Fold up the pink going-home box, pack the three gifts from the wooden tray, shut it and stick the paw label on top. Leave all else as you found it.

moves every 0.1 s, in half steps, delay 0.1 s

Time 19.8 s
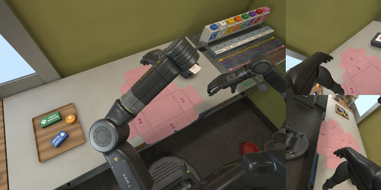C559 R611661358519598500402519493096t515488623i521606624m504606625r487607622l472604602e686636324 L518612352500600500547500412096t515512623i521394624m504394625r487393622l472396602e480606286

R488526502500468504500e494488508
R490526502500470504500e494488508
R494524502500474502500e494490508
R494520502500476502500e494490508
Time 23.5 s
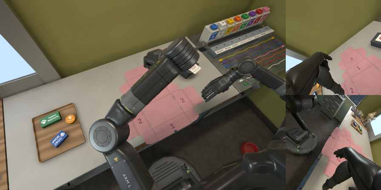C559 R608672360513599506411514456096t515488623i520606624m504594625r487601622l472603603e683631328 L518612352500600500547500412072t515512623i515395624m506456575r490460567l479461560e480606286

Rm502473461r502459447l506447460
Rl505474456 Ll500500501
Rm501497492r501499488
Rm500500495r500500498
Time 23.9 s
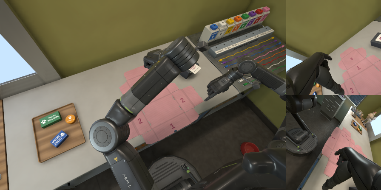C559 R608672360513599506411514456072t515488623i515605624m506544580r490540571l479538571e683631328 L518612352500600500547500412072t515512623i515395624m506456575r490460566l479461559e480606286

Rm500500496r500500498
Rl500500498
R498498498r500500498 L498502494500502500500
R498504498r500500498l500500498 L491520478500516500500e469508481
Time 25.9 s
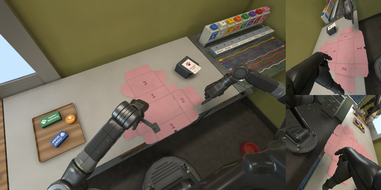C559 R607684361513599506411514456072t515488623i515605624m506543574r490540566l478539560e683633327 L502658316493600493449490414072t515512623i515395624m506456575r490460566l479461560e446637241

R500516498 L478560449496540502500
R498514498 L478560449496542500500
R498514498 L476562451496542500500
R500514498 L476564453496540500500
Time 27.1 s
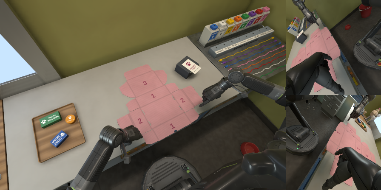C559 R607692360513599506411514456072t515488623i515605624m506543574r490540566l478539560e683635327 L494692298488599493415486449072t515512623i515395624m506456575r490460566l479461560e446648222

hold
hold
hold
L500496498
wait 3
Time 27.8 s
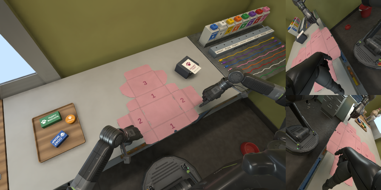C559 R607692360513599506411514456072t515488623i515605624m506543574r490540566l478539560e683635327 L494691298488599493415486449072t515512623i515395624m506456575r490460566l479461560e446647222

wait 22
R498516498 L498518500
R496536498 L498536502e502506500
R494548498 L500550502
R494544500500500502500 L500546502
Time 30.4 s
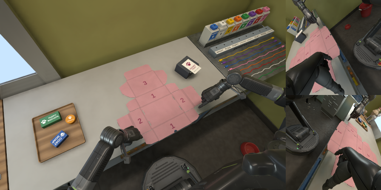C559 R607696360513599506411514456072t515488623i515605624m506543574r490540566l478539560e683636327 L494696299488599493415486449072t515512623i515395624m506456575r490460566l479461560e446648222

R496532498 L502536500
R496518496 L504520502
R492508494 L508508502
R488502492 L510500504
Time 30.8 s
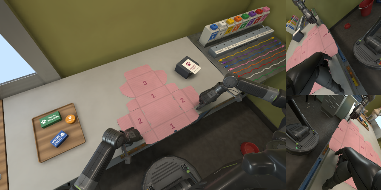C559 R606702360512599506411513456072t515488623i515605624m506543574r490540566l478539560e682638328 L494702299488599493415486449072t515512623i515395624m506456575r490460566l479461560e447651223

R488498492 L508498504
R490496494 L506496504
R488496492 L496498500
R480498491i500504499 L484498495i500496499
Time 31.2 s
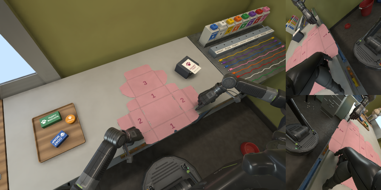C559 R604702359512599506411513456070t515488623i515602625m506543574r490540566l478539560e681639328 L496702300488599493415486449070t515512623i515398625m506456575r490460566l479461560e447651224

R467498485i500506498 L470498489500502500500
R457498482i500507498 L459498486i500495498
R449498478i500508497 L449498484i501494498
R447496476500502500500i500508497e475510521 L447500482i501493497
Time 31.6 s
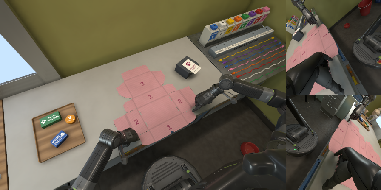C559 R598702356512599506411514456070t515488623i515602625m506543574r490540566l478539560e679641330 L489702298488599493415486450070t515512623i515399625m506456575r490460566l479461560e446650221

R455496480i500509497e477506519 L457500484i501492497
R465498483 L469498487i500491497
R473498487i500509496 L478498491i500490496
R478498489 L478498491500502500500i500489496
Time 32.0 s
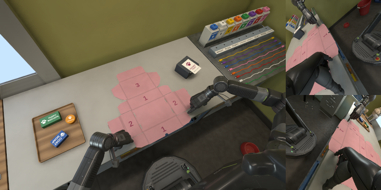C559 R591702353513599506411514456070t515488623i515603625m506543574r490540566l478539560e675642333 L481702295488599493415486450070t515512623i516398625m506456575r490460566l479461560e446647216

R494498498i500510496 L476498489
R512496508i500512495 L473498487i500490496
R527492513i500511495 L471494485
R531486515i500504498 L471486483i500499499
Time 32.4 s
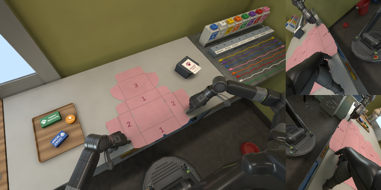C559 R590702353512599506411514456074t515488623i515610622m506543574r490540566l478539560e674643334 L476702293488599493414486451075t515512623i516388621m506456575r490460566l479461560e445646213

R524474511i500497501 L477472487i500505502
R514462505i500496501 L488462492i500506503
R504468502 L496470496i500505502
R502486500
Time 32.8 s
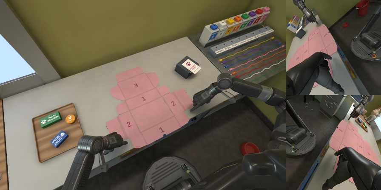C559 R594697355512599506411513456071t515488623i516603625m506543574r490540566l478539560e677640332 L473697291488599493414486451073t515512623i516392623m506456575r490460566l479461560e445643210

hold
hold
L500498500
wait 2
R502500502
hold
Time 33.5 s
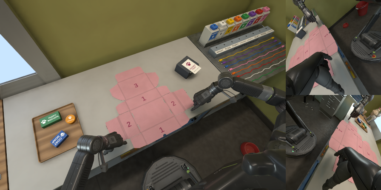C559 R594696355512599506411514456070t515488623i516602625m506543574r490540566l478539560e677640332 L472696291488599493414486451072t515512623i516394623m506456575r490460566l479461560e445643210

hold
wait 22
R496506488 L522506505
R489516478 L544514510
R487522472 L561520514
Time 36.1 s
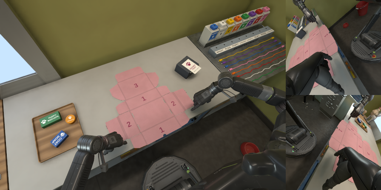C559 R594697355512599506411514457070t515488623i516602625m506543574r490540566l478539560e677640332 L473697291488599493414486451072t515512623i516394623m506456575r490460566l479461560e445643210

R487522476500502500500 L556520512
R489522482 L538526509
R492520490 L516528501
R490512492 L502522500
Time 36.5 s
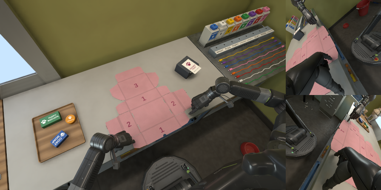C559 R592702351512599506411514457070t515488623i516602625m506543574r490540566l478539560e677642332 L484701294488599493414486451072t515512623i516394623m506456575r490460566l479461560e446647215

R486504493
R488496492
R492492496i500507498 Li500499500
R496488500498500502500i500508497
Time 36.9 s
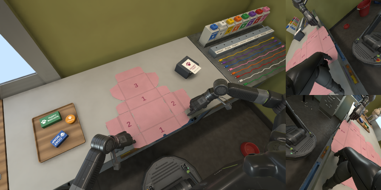C559 R590703349512599506411513457069t515488623i515601625m506543574r490540566l478539560e675643333 L484703294490599495414488451072t515512623i515395623m506456575r490460566l479461560e446648214

R498486502496500508500i500508497
R498486500493500516500i500509497
R498488500489500524500i500510496 Li500499499
R496488498485500529500i500511496
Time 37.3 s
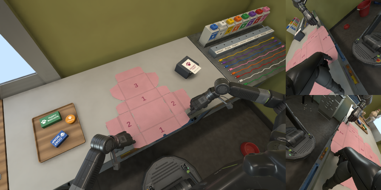C559 R590701349508600504410508457069t515488623i515601625m506543574r490540566l478539560e677642332 L484703294490599495414489451071t515512623i515395624m506456575r490460566l479461560e446648214

R492488498485500533500i500512495 Li500499499
R486488495485500533500i500513495 Li500501500
R480490491485500531500i500514495 Li500502501
R476492491487500525500 Li500504502
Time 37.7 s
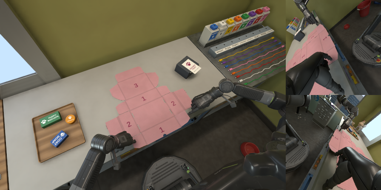C559 R588699348487599494411486457072t515488623i515605624m506543574r490540566l478539560e680642328 L485703294490599495414489451071t515512623i515396623m506456575r490460566l479461560e446648214

R476492489491500520500i500506497 Li500506502
R471492487495500514500i500502499e496504504 L498512498i500507502
R467490485496500508500i499500500 Li500508502e498496506
R459492482500500500500i499498501 Li500508502
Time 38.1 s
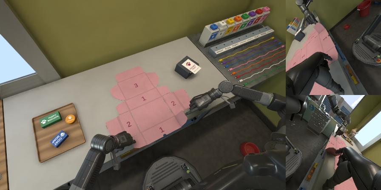C559 R583697345474596487414471458076t515488623i515613620m506543574r490540566l478539560e680643328 L485702294490599495414489451071t515512623i515397624m506456575r490460566l479461560e446648214

R455492478504500494500i500497501 Li500508502
R449494474507500484500i500496501 Li501509502
R447494474509500476500i500497501 Li501510502
R445498474513500471500i500498501
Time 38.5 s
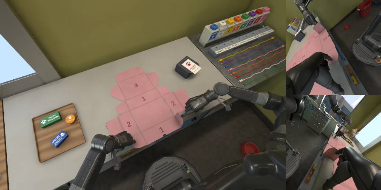C559 R575696341477597489413474458073t515488623i515608622m506543574r490540566l478539560e676645331 L485702294490599495414489451070t515512623i515398624m506456575r490460566l479461560e446647214

R449506476513500473500 Li501511503
R455516480513500475500i500499500
R463524483509502480500i501498500
R473526487509500482500i501497501
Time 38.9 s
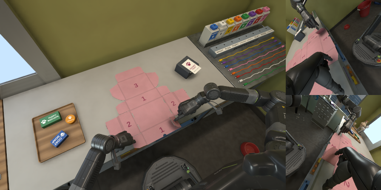C559 R566697337494600497410494456072t515488623i515606623m506543574r490540566l478539560e665647339 L485702294490599495414489451070t515512623i515399625m506456575r490460566l479461560e446647214

R484524493507500486500i500497501
R492518496i500495502
R498512498i500494502 Li500510502
R502508500500500498500i500494502
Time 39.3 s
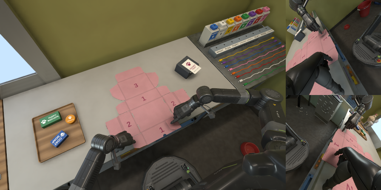C559 R563702335504600502410504457070t515488623i516603624m506543574r490540566l478539560e658649342 L485702294490599495414489451070t515512623i515398625m506456575r490460566l479461560e446647214

Ri500494502
Ri501493502 Li501510502
hold
hold
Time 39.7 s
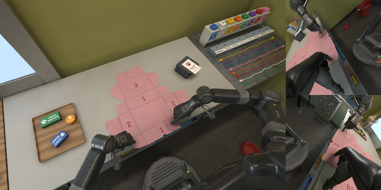C559 R562702335503600502410503457070t515488623i515601625m506543574r490540566l478539560e658649342 L485702294490599495414489451070t515512623i515398625m506456575r490460566l479461560e446647214

hold
hold
Ri501495501
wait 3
Ri501494501
Ri501493502
hold
Ri501492502
Ri501491502
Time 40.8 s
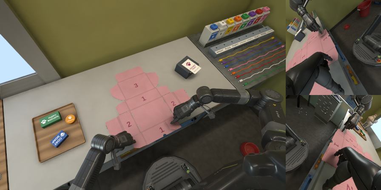C559 R562702335503600502410503457069t515488623i515601625m506543574r490540566l478539560e658649342 L485702294490599495414489451070t515512623i515398625m506456575r490460566l479461560e446647214

hold
hold
hold
Li501511502
Ri501491502
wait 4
L488496492i502511503
R504510502 L482482489
L469484485
Ri500491502 L467498483i499494499
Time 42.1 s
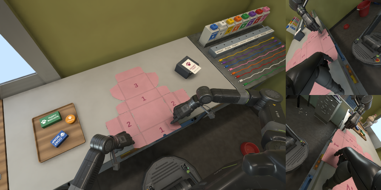C559 R562702335503600501410503457069t515488623i516600625m506543574r490540566l478539560e658650342 L483701293489599494414487451065t515512623i517408627m506456575r490460566l479461560e445645213

L475514487i498488497
L494518496i498488497
L508512506500500500500
L516504509i500497499
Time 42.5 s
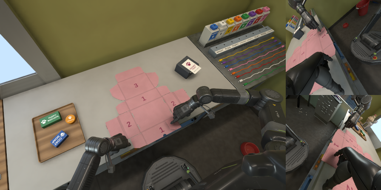C559 R562702335503600501410503457069t515488623i515600625m506543574r490540566l478539560e658650342 L479703291488599493414486451070t515512623i515397625m506456575r490460566l479461560e445645211

L514498507i500497499
L510492506
L506488504502500498500i500495498
L504486502504500492500i501493498
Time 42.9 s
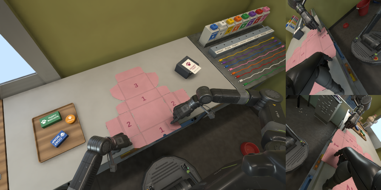C559 R562702335503600501410503457069t515488623i515599625m506543574r490540566l478539560e658650342 L481703292488599493414486451070t515512623i515399625m506456575r490460566l479461560e445646212

L504486502509500484500i500492497
Ri500493501 L504488502513500477500i500491497
L506488502515500471500i500490496
L510488506517500469500i500489496
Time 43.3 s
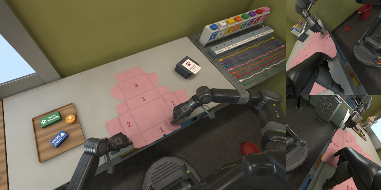C559 R562702335503600501410503456068t515488623i515599626m506543574r490540566l478539560e658649342 L481700292497600498413496450069t515512623i515399625m506456575r490460566l479461560e446645209

L514490507517500469500i501489496
L518490511517500471500i501488496
L525492513515500475500i500488495
L527492515511500480500
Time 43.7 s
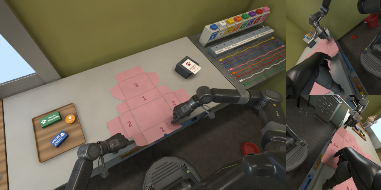C559 R562701335502600501410503457067t515488623i515596626m506543574r490540566l478539560e658649342 L483699293516598509415519451072t515512623i516393623m506456575r490460566l479461560e446645204

Ri501496501 L531490517507500486500i500498498
L533490519i500498499
L539490521500500500500i500498499
L543494524496500506500e497508530
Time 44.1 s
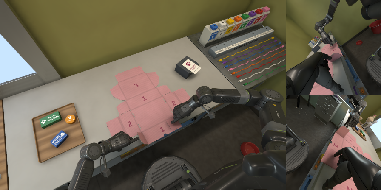C559 R562701335502600501410503457067t515488623i515596626m506543574r490540566l478539560e658649342 L489697296526595515417530453073t515512623i515391622m506456575r490460566l479461560e447648205

Ri501496501 L551494526493500514500i500498499e496504546
L553494528487500523500
L553498528485500527500i500498499
L549504526485500527500
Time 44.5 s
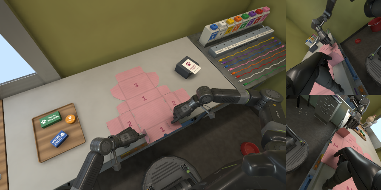C559 R562701335502600501410503457067t515488623i515596626m506543574r490540566l478539560e658649342 L499696302516598509415518451072t515512623i515394623m506456575r490460566l479461560e446650217

R504512500 L543516522487500525500
Ri501497501 L533524519489500520500
L523526513491500516500
L514524509493498514500
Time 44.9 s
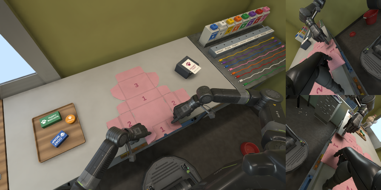C559 R562701335502600501410503457067t515488623i515596626m506543574r490540566l478539560e658649342 L506699305502600501413502450072t515512623i515395624m506456575r490460566l479461560e447652227

Ri501498500 L508518504
R504508500i501499500
R502488498500500500500 L502484500502500496500
R500466498498500504500i501499500e506482504 L504462500504502492500
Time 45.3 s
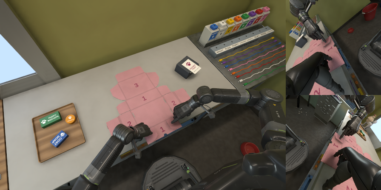C559 R562701335502600501410503457067t515488623i516597626m506543574r490540566l478539560e658649342 L508702306496600498414495450072t515512623i515395624m506456575r490460566l479461560e448653232

R498444494 L506444500
R498440498498500502500i500501500 L504442500502500496500
R489450528i499508499 L485452523
R483466567i499509498 L460466548i500499500e499480526
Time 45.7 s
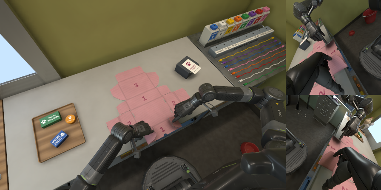C559 R562693335500600500410500457067t515488623i516596626m506543574r490540566l478539560e659646343 L509693307500600500413500450072t515512623i515395624m506456575r490460566l479461560e447651231

R482484597i499508498 L436482566e503486536
R492496610502500496500 L425494571500500502500
R504504614504500494500 L416504567498500506500
R514506612506500494500 L410506559496500508500
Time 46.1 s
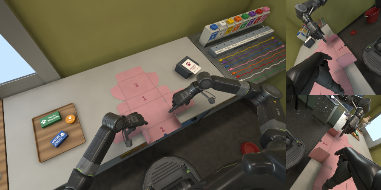C559 R559689351501600500410501457072t515488623i515605624m506543574r490540566l478539560e654645346 L498689318500600499413500450072t515512623i515394624m506456575r490460566l479461560e448648237

R522510611506500492500 L406508556496500508500
R524510609506500492500 L408510552496500508500
R522508609504500492500 L408510554496500510500
R522510609504500492500e445486518 L406510554496500510500
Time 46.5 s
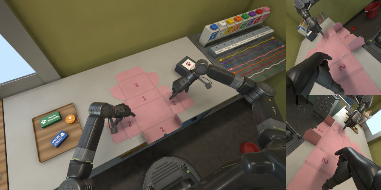C559 R562691373506600503410506457072t515488623i515605624m506543574r490540566l478539560e647644348 L480691329495600497414494450072t515512623i515394624m506456575r490460566l479461560e450648246

R522510611506500492500 L406510554496500510500
R522510605506500492500 L414510549496500508500
R514506566 L443506532496500506500
R505500526
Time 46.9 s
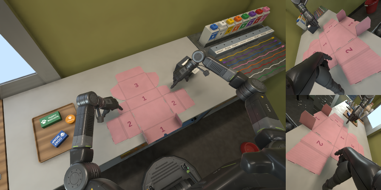C559 R567694395511599505411512457072t515488623i515605624m506543574r490540566l478539560e635642352 L461693340490599494414488451072t515512623i515394624m506456575r490460566l479461560e455645258

hold
hold
hold
hold
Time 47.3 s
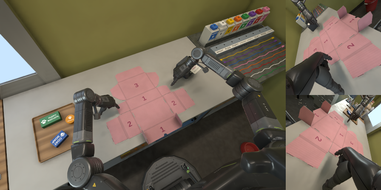C559 R567694399512599505411513457072t515488623i515605624m506543574r490540566l478539560e632641352 L458694341489599493414486451072t515512623i515394624m506456575r490460566l479461560e456644261

hold
R502498498
L502498498
hold
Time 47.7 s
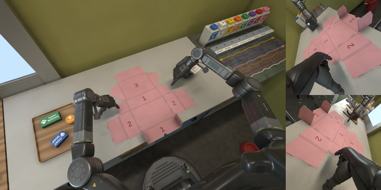C559 R567694399512599505411513457072t515488623i515605624m506543574r490540566l478539560e632641352 L458694342488599493414486451072t515512623i515394624m506456575r490460566l479461560e456644261

hold
R500526500502500498500 L506524500502500502500
R500552502 L512548500e504518500
R498556500 L512556500
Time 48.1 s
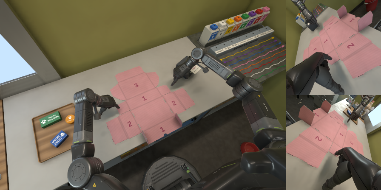C559 R568695399512599506411514457072t515488623i515605624m506543574r490540566l478539560e632642352 L458695342488599493414486450072t515512623i515394624m506456575r490460566l479461560e456645261

R496532498 L504542500
R492512492 L502522498
R488502490 Li499501500
R488496492
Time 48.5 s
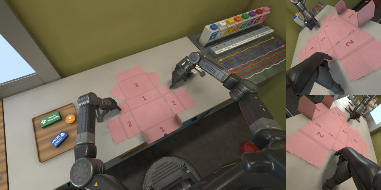C559 R567703399513599506411514457071t515488623i515605624m506543574r490540566l478539560e630645351 L460702342489599494414487450072t515512623i516394623m506456575r490460566l479461560e457648261

R492492496
R496488498500498504500i500503499 L500512498
R496486498496498508500i500504499
R498484498493500516500i500505498
